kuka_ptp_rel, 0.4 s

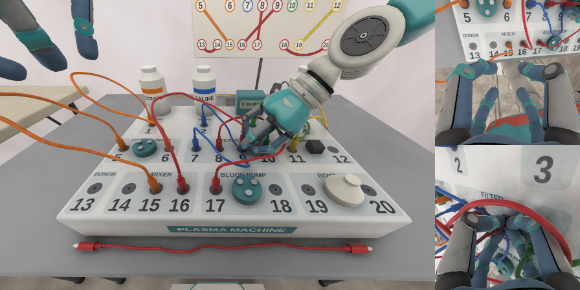R joints 97 43 -123 109 -51 8 -2, 395 -65 848, 0 59 -81, -72 -56 -41, 6, tips 0 -14 120, 8 0 121, 0 5 120, -15 0 121. L joints 114 66 -99 135 -69 57 38, 306 145 1029, -2 -19 -98, 70 -70 12, 40, tips 0 27 123, 26 0 123, 0 -27 123, -27 0 123. Torso joints 451. Base. Head 0 41. Camera 160 0 1052, 75 0 -66, 0 -100 0

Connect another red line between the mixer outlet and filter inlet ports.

R: PTP_REL {A1 0.02, A2 0.09, A3 -0.01, A4 0.08, A5 0.00, A6 -0.01, A7 -0.02}
R: GRIP(42.7)
R: SET_thumb({thumb_x 0.0, thumb_y -7.9, thumb_z 1.9})
R: SET_index({index_x 15.4, index_y 0.0, index_z 2.6})
R: SET_middle({middle_x 0.0, middle_y 16.0, middle_z 2.5})
R: SET_ring({ring_x -7.2, ring_y 0.0, ring_z 2.0})
L: PTP_REL {A1 0.02, A2 -0.13, A3 0.02, A4 -0.07, A5 0.02, A6 0.01, A7 0.06}
